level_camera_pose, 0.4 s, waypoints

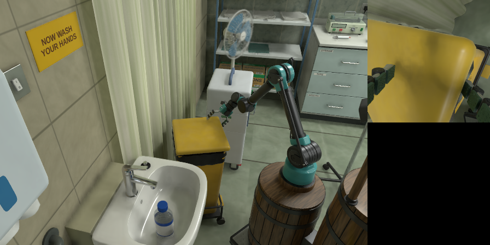R 195 1155 1644, -64 77 -7, 76 64 8, 116. Camera 1937, -1 57 82, 100 2 0
R549789661436577493576564508116

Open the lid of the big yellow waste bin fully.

R548778661436576493576564508116
